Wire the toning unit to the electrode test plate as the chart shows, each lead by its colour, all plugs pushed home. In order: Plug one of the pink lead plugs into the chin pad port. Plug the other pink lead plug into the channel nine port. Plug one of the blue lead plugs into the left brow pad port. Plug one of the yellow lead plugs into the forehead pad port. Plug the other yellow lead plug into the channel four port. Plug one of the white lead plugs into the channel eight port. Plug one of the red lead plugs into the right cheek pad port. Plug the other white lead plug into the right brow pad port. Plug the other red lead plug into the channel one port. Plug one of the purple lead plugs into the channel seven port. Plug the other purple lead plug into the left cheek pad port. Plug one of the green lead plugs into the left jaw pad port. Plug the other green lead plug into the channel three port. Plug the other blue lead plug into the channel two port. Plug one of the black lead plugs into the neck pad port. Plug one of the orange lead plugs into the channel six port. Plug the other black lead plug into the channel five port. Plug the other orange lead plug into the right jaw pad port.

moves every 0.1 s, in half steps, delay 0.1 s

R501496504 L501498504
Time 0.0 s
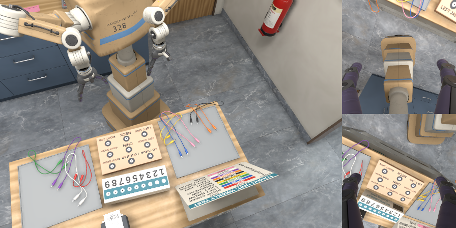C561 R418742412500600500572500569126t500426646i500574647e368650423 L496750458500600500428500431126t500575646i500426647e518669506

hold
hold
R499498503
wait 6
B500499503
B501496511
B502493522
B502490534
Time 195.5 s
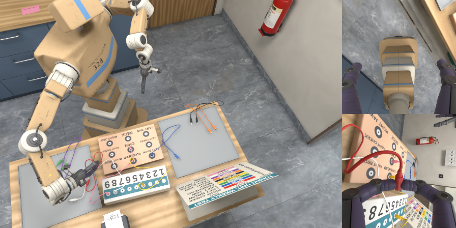C561 R425790338559542569544412517005t500488629i500510629e372728341 L478781455500600500473500404126t500575646i500426647e473699508

R509498538528520520500e465546509
R507496536525518519500e452544515
R506498542531522525500t500509495i500486492e439550524
R514502556547532534500t500507496i500488493e429570538
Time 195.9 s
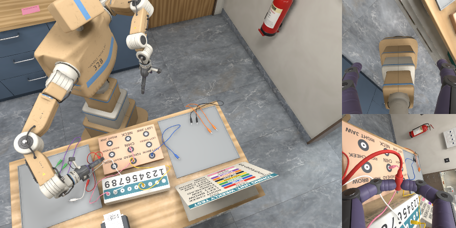C561 R428790345563538568559420490005t500488629i500510629e363738343 L478781455500600500473500404126t500575646i500426647e473700508

R518510563559538540500t500509495i500486492e435576546
R518524563564540544500t500511494i500484490e445568547
R516538552565538543500t500512492i500482488e461554543
R510552537567538542500i500481487e480554535
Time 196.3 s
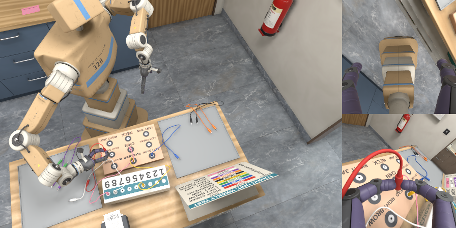C561 R431795357571530564569455444005t500488629i500510629e349753353 L478781455500600500473500404126t500575646i500426647e473700508

R505558521560532535500t500514492i500479486
R501556512545522523500
R499540506523512513500
R499518506
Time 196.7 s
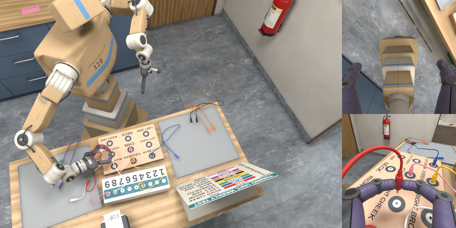C561 R433808361577522559561498421005t500488629i500510630e347764359 L478781455500600500473500404126t500575646i500426647e473700508

R498502504501502502500t500513492i500480487
Rt500509494i500485491
R499496503t500506497i500489495
R499500503499500498500
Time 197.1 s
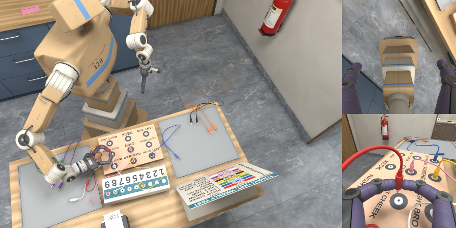C561 R433809361578523558560500420005t500488630i500510630e348765360 L478781455500600500473500404126t500575646i500426647e473700508

R499510503495500496500t500506496
R501516502492500496500
R500518500492500496500
R500516500495500496500
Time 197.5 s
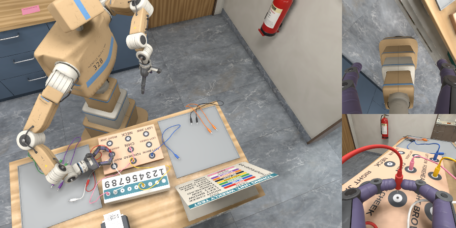C561 R433812361579523558560496420006t500488630i500510631e348766360 L478781455500600500473500404126t500575646i500426647e473700508

R499510503
R498506504
R499504503
R499504503
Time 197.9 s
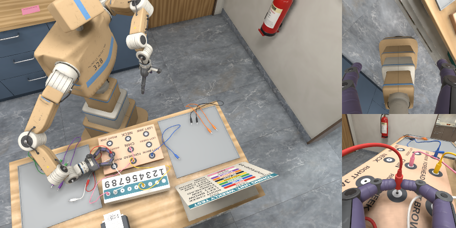C561 R433815361579522557560494420006t500488630i500510631e350766359 L478781455500600500473500404126t500575646i500426647e473700508

R499504503
R498504504
R498502504t500508495i500488493
Rt500509495i500486492
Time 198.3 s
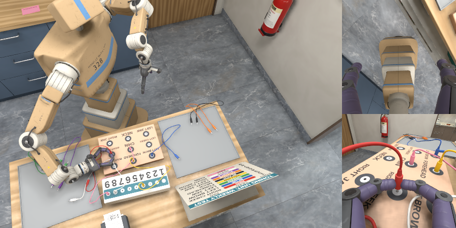C561 R433816360579522557560494420006t500488630i500510630e351766359 L478781455500600500473500404126t500575646i500426647e473700508

Rt500511494i500484490
Rt500512492i500482488
Rt500513492i500480487
Rt500515491i500478485
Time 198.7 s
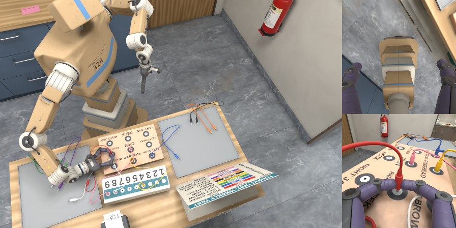C561 R433817360579522557560494420005t500488630i500510630e351766359 L478781455500600500473500404126t500575646i500426647e473700508

hold
Rt500515490
R499502503
R499512503
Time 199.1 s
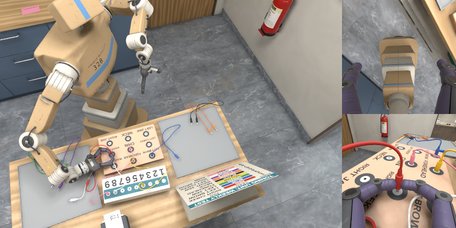C561 R433817361579522557560494420005t500488630i500510630e351766359 L478781455500600500473500404126t500575646i500426647e473700508

R499520503
R498518501
R498516501
hold
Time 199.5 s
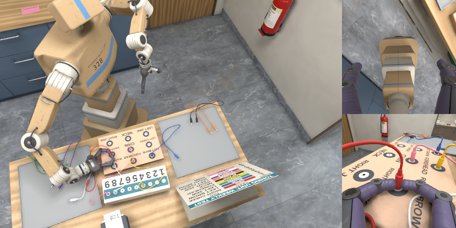C561 R433819360579522558560494420005t500488630i500509630e353767358 L478781455500600500473500404126t500575646i500426647e473700508

R498506501
R498500501
R498494501
hold
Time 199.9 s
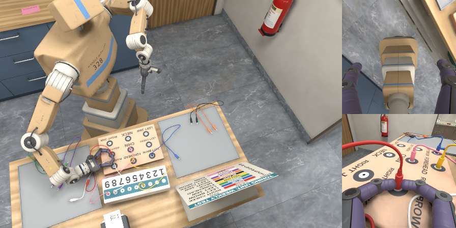C561 R433819360579523557560494420005t500488630i500509630e353767358 L478781455500600500473500404126t500575646i500426647e473700508

R499494503499500498500
hold
hold
hold
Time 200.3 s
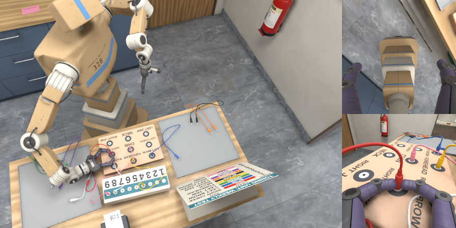C561 R433819360579523557560494420005t500488630i500509630e352767358 L478781455500600500473500404126t500575646i500426647e473700508

hold
hold
hold
R499496503t500514491i500480486
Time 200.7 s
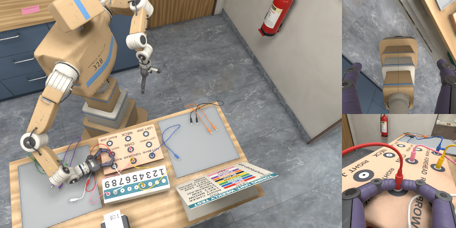C561 R433819360579522557560494420005t500488630i500509630e352767358 L478781455500600500473500404126t500575646i500426647e473700508

Rt500507495i500489493
Rt500498498i500502498
Rt500494500i500508500
Rt500494501i500509501
Rt500495501i500507501
Rt500498500i500503500
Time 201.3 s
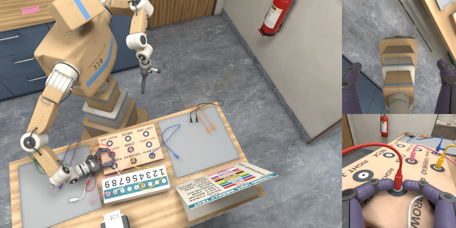C561 R433819360579522557560494420016t500483630i500515630e352767358 L478781455500600500473500404126t500575646i500426647e473700508

Rt500500499
Rt500501500
Ri500499500
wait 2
R496470501
R493440497
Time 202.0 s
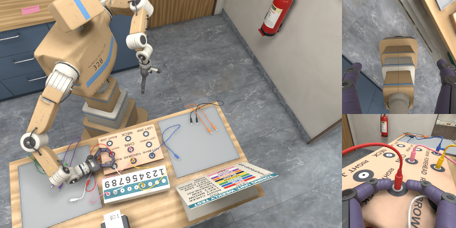C561 R433819360579522557560494420019t500482630i500517630e352767358 L478781455500600500473500404126t500575646i500426647e473700508

R492418498504500507500
R488408493513500515500e475466495
R471420469526498538500e500422457
R456440443538494559500t500498500i500502500e547376420
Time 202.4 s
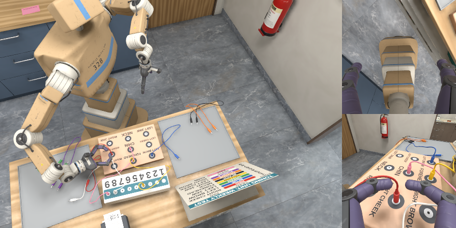C561 R431803358578525558560500420019t500482630i500517630e345762360 L478781455500600500473500404126t500575646i500426647e473700508

R450468430534492561500e598362409
R452490429526490557500
R451498424513488554500
R450498418497484553500
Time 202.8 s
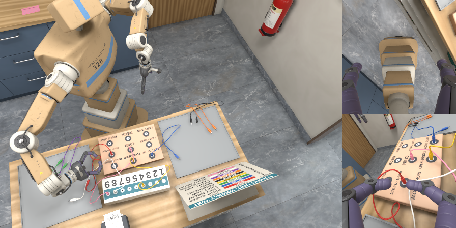C561 R421797345561539569553544428023t500480630i500519630e363736343 L478781455500600500473500404126t500575646i500426647e473700508

R450496425485482546500
R445494433479482543500
R451496442471484539500e533476502
R457496444463486535500e527468504
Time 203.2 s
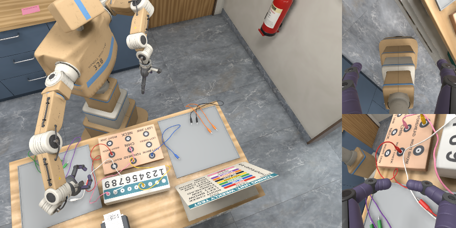C561 R409798328534561571543557430023t500480630i500519630e386727340 L478781455500600500473500404126t500575646i500426647e473699509

R462496448460488530500e518464502
R464498454459490528500e512456507
R464498457456492527500e503452508
R464496457455492526500
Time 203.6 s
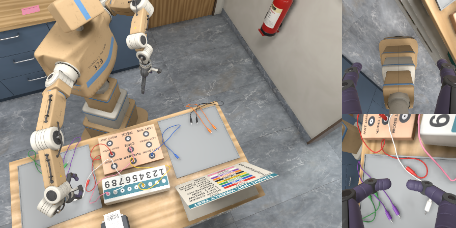C561 R401800316512584554537546419023t500480630i500519630e389719341 L478781455500600500473500404126t500575646i500426647e473700509

R466498460454494524500
R468500464454496524500
R468506466455496523500
R469512468454498524500
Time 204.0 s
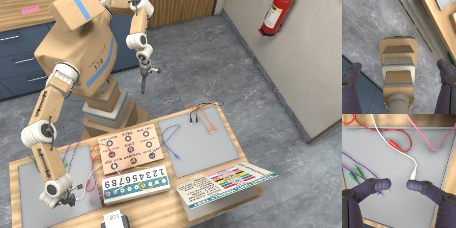C561 R393801306494597524534524409023t500480630i500519630e384710343 L478781455500600500473500404126t500575646i500426647e473699508

R476520475459498521500
R484528484468498514500
R491526494481500508500
R494510499
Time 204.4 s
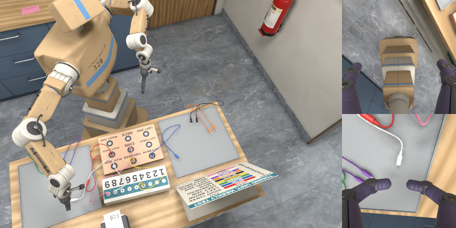C561 R389807300480598496534503406023t500480630i500519630e377710343 L478781455500600500473500404126t500575646i500426647e473700508

hold
hold
hold
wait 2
R493496504
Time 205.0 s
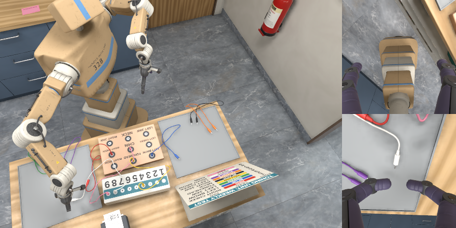C561 R388808299479597493533500406023t500480630i500519630e377710343 L478781455500600500473500404126t500575646i500426647e473700508

hold
hold
hold
R501518509499508498500
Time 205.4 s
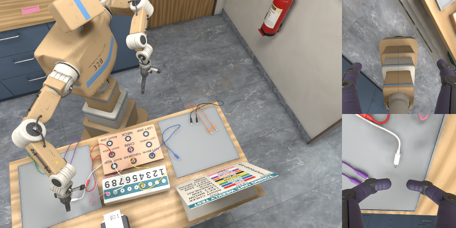C561 R388808299479597493533501406023t500480630i500519630e376710343 L478781455500600500473500404126t500575646i500426647e473700508

R503542512497516499500e516530492
R502552511498520501500
R502550511500518500500
R501546509499510498500
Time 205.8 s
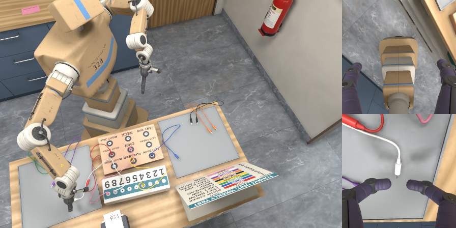C561 R389818300477597495522500402023t500480630i500519630e379716342 L478781455500600500473500404126t500575646i500426647e473699508

R499536506499504498500
R499528506
R499518506t500506500i500495500
R498508504
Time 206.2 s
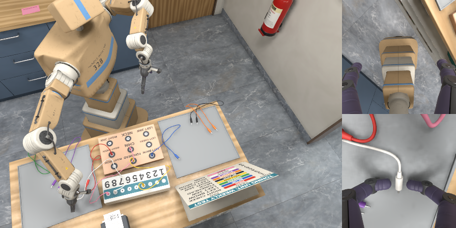C561 R389826301478597496519500402023t500480630i500519630e382721341 L478781455500600500473500404126t500575646i500426647e473699508

hold
Rt500502501i500496501
Ri500496501
Rt500502501i500496501
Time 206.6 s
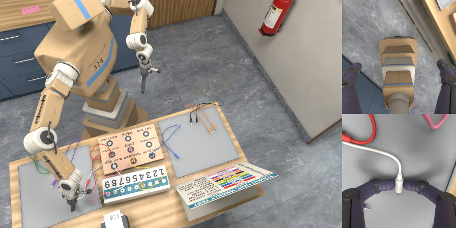C561 R389827301478597496519500402010t500486629i500513630e382722341 L478781455500600500473500404126t500575646i500426647e473700508

Rt500499500i500498499
Rt500505497i500490495
Rt500510494i500483489
Rt500512493i500482488
Rt500513494i500482489
